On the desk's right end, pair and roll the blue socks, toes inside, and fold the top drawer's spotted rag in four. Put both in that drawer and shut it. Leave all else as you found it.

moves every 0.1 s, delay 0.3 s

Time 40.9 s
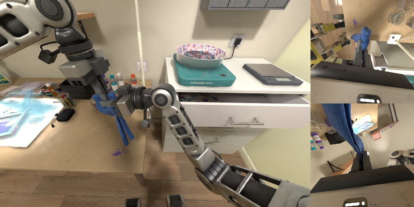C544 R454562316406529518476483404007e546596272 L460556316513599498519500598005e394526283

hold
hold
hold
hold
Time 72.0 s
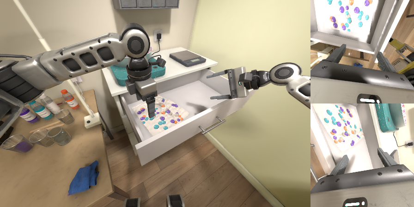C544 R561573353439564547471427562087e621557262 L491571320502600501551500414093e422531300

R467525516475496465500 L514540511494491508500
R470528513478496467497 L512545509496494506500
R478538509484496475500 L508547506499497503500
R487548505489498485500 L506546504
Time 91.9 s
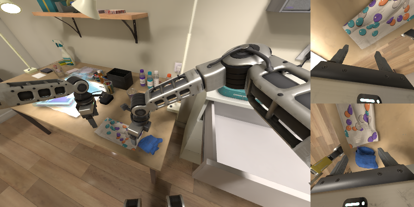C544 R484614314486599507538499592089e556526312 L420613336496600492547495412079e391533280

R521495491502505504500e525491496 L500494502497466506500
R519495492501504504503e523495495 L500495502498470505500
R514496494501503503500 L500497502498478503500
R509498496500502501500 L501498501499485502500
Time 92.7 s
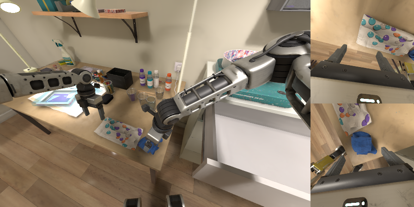C544 R498609308478597513549500587108e573521309 L420609337494598480596500473088e396532285

hold
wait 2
L501502500500507499497
L501505500501516497495e500499501
L502509500502526496500
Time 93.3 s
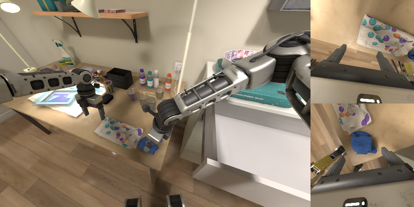C544 R498609308478597513549500587108e573521309 L420609337494598480596500473091e396532285

L503511500502534496500
L504513500502538495500
R500501500 L505512500503540495500
R499507501 L505512500503540495494e496501496
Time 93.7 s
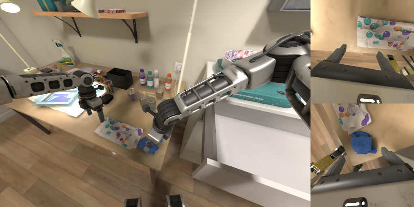C544 R498610308478597513549500587108e573522309 L421612337492599485580497440091e396533285

R497513502 L505513500503540495491
R495518503 L505513501503541494500
R494521503 L504514500502541495497
R495523503 L505516499502538495500
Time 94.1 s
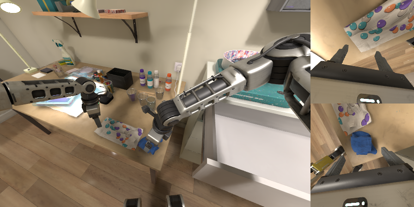C544 R498613308478597513549500587108e572524310 L423618338493600494530496405077e394535283

R495523503 L505519500502533495500
R494523503 L503523500502521497500e503509502
R494522504 L501524500501508499505
R495519503e491510501 L501518501500502500500
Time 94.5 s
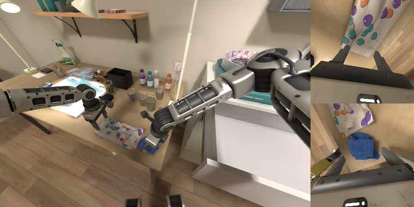C544 R495623309478597513549500587108e568531311 L425625337499600499473499404074e393540281

R496515502500501500463 L501511502500500500511
R498509501 L501505503
R500504501500500500460 L501502504500500500508
R500503501500500500490 L502502505
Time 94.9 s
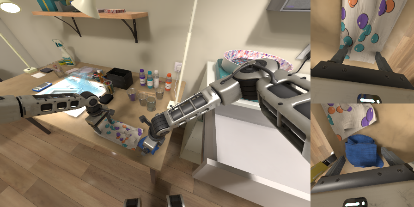C544 R493631311478597513550500587096e564537311 L426633338500600500466500406088e395543283

R500503500500500500490 L502502505500500500508
R500501500500500500490 L502502505
R500499500500500500490 L501501504501500500506
R502493499500500500490 L501497504
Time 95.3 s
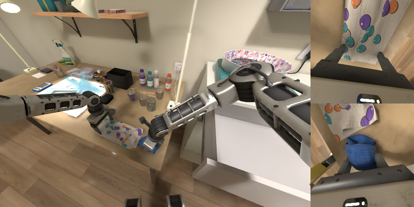C544 R493633311478597513550500587049e564538311 L426633340500600499466499406104e397543285

R506484498500500500492 L500490504500498500494
R510473497 L499480503500491501496
R513465496500500500503 L497473502500482502493
R516460496e521468495 L496478500499472502500
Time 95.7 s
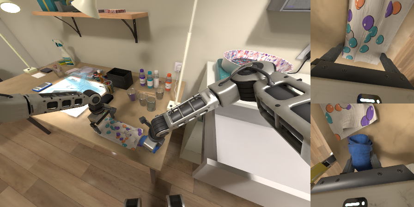C544 R494629310478597513550500587031e566536311 L427631342500600500467500406105e398543285

R518458496e523466492 L495487498498463503483
R519459497e526469489 L495491498498459504500e503492503
R518464498e525474488 L495491498498459504492
R514473499e519481490 L496490498499459504500
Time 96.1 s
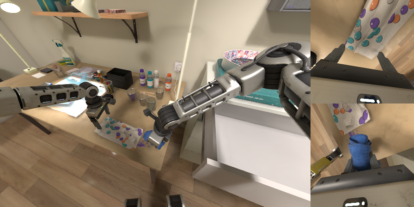C544 R501612309478597513550500587034e575522309 L425622342497600497507498400089e396538285

R510482499e513488492 L496491497498459504493
R505491500e507494496 L496491498498461504500
Re502499499 L497492498498463504496
R500500500 L497494499499471503500
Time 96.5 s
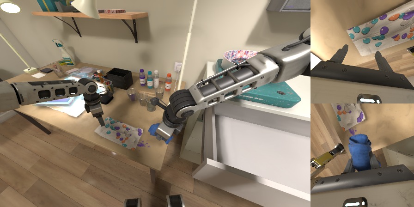C544 R507600308478597513550500587034e584514304 L423618341494600492564498424074e397536286

L498496499499480502500
L499497499500490501500
hold
L500500500500500500500
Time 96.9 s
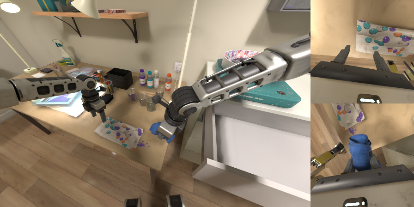C544 R508599308478597513550500587034e585514304 L422615340494599487591500459070e397534286

hold
R501499500
R506493500 L500501500
R514485500
R525474499
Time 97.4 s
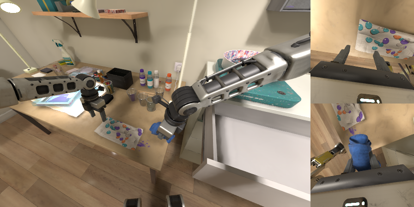C544 R508599308478597513550500587034e585514304 L422615340494599487592500461070e397534286

R535467498
R547468496e551491457
R556475494e555502447
R562487492e557518438
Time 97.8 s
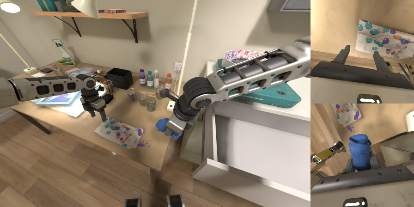C544 R518588308478597513550500586034e598509295 L422615340494599487592500461070e397534286

R564496491e551533433
R564500490
R565502489
R566502489
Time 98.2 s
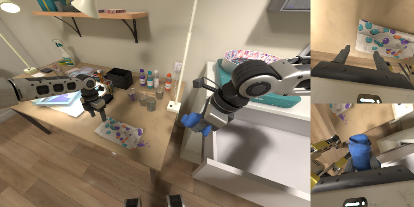C544 R548581304477596513550500587034e622516268 L422615340494599487592500461070e397534286

R566503488
R565506485499500498500
R565509482498500497500
R564512479498500496500
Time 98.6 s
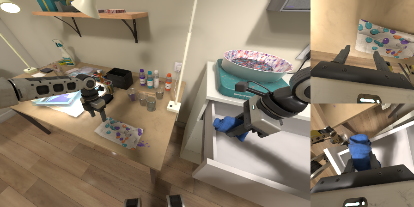C544 R573581300477596513550500587034e630538237 L422615340494599487592500461070e397534286

R563515477498500495500e486520462 L500501500501500500497
R562516475497500495500e486516468 L500507500503500499500
R561517474497500495500e487509473 L499514501505499497497
R561517473497500494500e490500476 L499523501507499497500
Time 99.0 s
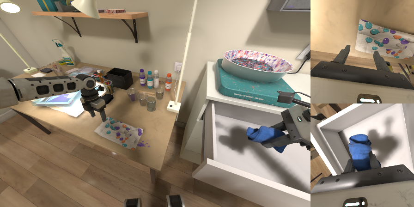C544 R600586292480597511549500587034e625550217 L422615340494599488592500461068e397534286

R561517473497501494500e494490480 L499529501508499497500
R562517473497501495500e497489486 L499528500506499497500
R561518474497500495500e498494492 L499525500
R555522476497500495500e499498497 L500520500
